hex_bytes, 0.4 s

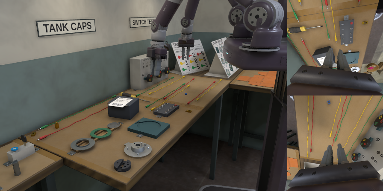R 262 265 1514, 1 99 13, -100 0 8, 18. L 51 275 1149, -10 99 -9, 64 -1 -77, 18. Base. Camera 468, -1 32 95, 100 2 0

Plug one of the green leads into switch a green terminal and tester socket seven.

6B87F9A408827AFB57CE68026BF9E979C7BE5EBCEF800800800
